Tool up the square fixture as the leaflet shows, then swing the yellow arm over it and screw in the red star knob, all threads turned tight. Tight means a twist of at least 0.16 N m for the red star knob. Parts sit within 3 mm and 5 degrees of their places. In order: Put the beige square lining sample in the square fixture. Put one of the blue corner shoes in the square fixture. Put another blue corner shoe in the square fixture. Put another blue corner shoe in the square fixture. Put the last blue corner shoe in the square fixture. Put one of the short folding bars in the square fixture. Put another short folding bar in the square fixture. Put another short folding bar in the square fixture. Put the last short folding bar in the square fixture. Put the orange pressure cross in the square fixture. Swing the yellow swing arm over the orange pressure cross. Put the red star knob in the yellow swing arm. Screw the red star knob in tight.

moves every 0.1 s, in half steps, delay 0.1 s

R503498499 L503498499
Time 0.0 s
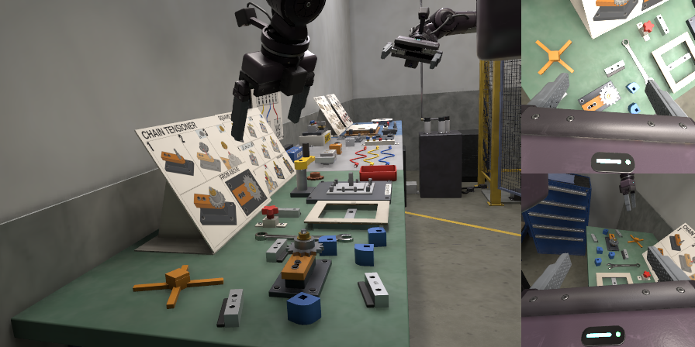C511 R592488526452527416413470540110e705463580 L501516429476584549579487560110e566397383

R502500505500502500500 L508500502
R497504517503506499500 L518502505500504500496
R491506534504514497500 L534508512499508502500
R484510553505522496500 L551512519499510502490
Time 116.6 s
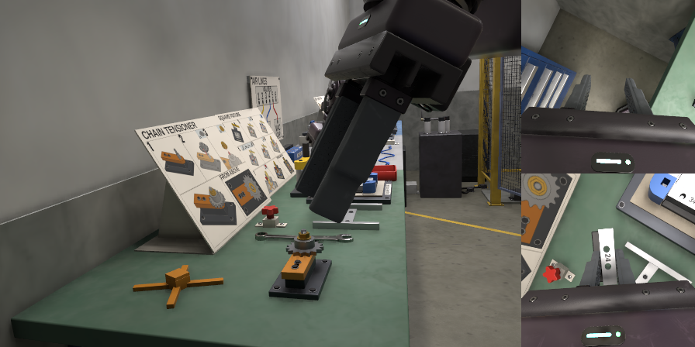C511 R536555528472590533596524516019e605443543 L509520321450587497493500600048e590406296

R532496559490560515500
R532494557490560513500
R534494558492560507500
R536494559492562502500e513518498
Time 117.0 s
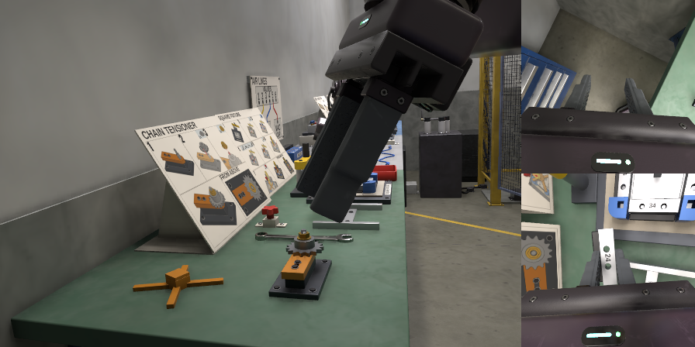C511 R542554540479590537591532475019e613444540 L509520321450587497493500600048e590406296

R537496557490564497500
R538496555488564493500
R539496554488564489500
R540496552488566484500
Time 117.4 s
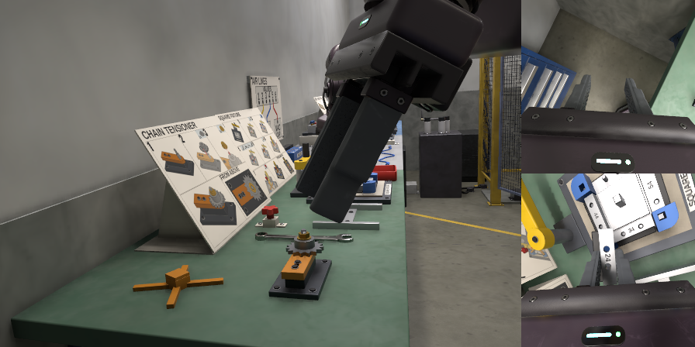C511 R550554552499594535569526432019e611447541 L509520321450587497493500600048e590406296

R540494552485568482500
R539492549483568481500e441496515
R537492548483568481500e430484514
R536496547485566482500e430482511
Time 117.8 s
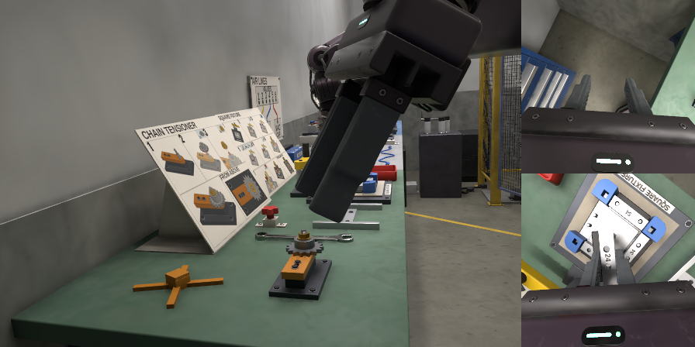C511 R559553566529595513521507402019e599446544 L509520321450587497493500600048e590406296

R533500543487564486500e436492508
R529516539493556492500e444506506
R524530536497548496500
R516538525500532500500
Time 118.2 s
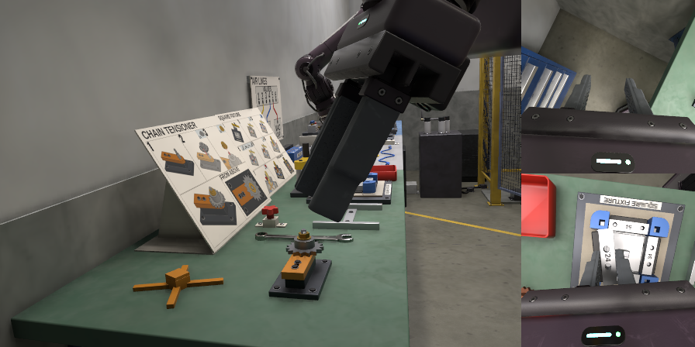C511 R565557575537592491477500403019e586447546 L509520321450587497493500600048e590406296

R509540512500514500500
R505532503500504500500
R503520499
R504508497502500501500
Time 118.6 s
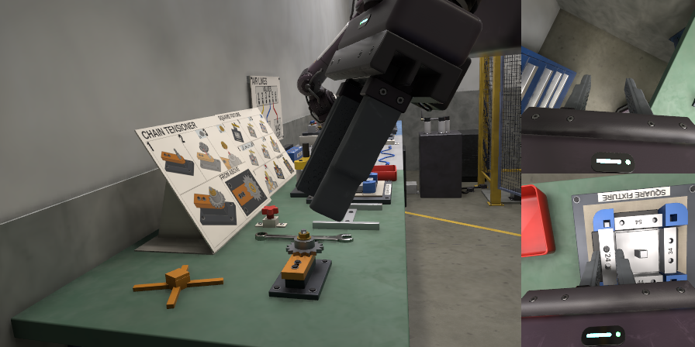C511 R566564577536592488470499405019e580450545 L508520321450587497493500600048e590406296

R504500497
hold
hold
hold
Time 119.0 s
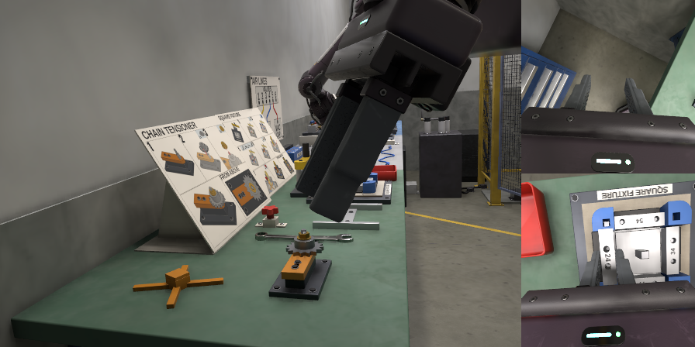C511 R567564577536593488470500405019e581450545 L509520321450587497493500600048e590406296

hold
hold
R500496496
hold
hold
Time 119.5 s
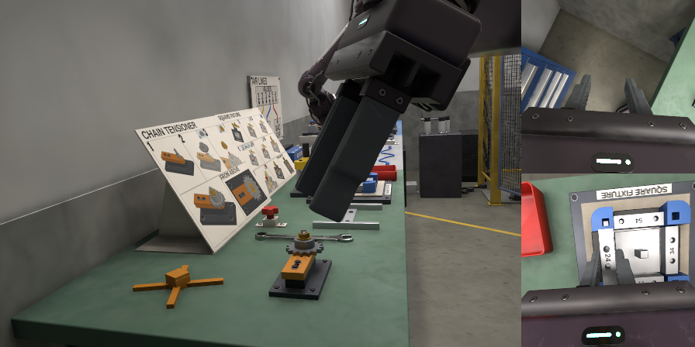C511 R566564576536593489470500405019e581450545 L509520321450587497493500600048e590406296

hold
R503504499500502500500
R503508499
R503512499
R503516499
